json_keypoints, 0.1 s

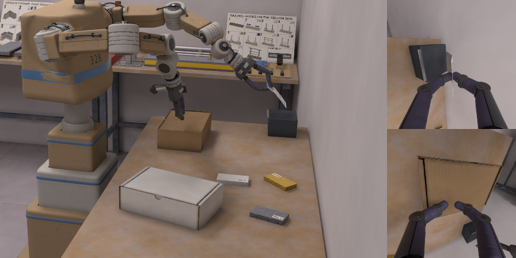R 428 -70 124, 16 42 -89, -7 91 42, 12, tips 0 -15 146, 0 14 147. L 721 175 184, 82 5 -58, 57 3 82, 0, tips 0 8 145, 0 -3 145. Base. Camera 785 -2033 786, -15 93 -34, 98 17 3
{"right": {"points": [408.9, -120.4, 231.3, 429.1, -84.0, 117.6, 426.8, -55.3, 130.8], "thumb": [0.0, -14.6, 145.9], "index": [0.0, 13.6, 146.7]}, "left": {"points": [622.9, 169.3, 252.9, 726.7, 175.1, 192.0, 715.2, 174.4, 175.7], "thumb": [0.0, 8.3, 145.0], "index": [0.0, -3.1, 144.7]}, "base": [0.0, 0.0, 0.000]}

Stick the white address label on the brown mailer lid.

{"right": {"points": [408.4, -121.4, 231.3, 428.9, -84.9, 117.6, 426.5, -55.8, 131.1], "thumb": [0.0, -15.1, 146.3]}, "left": {"points": [622.9, 168.9, 253.1, 726.6, 174.7, 192.2, 715.1, 174.1, 175.9], "thumb": [0.0, -6.1, 137.4], "index": [0.0, 15.4, 135.0]}, "base": [-0.1, 0.2, 0.000]}
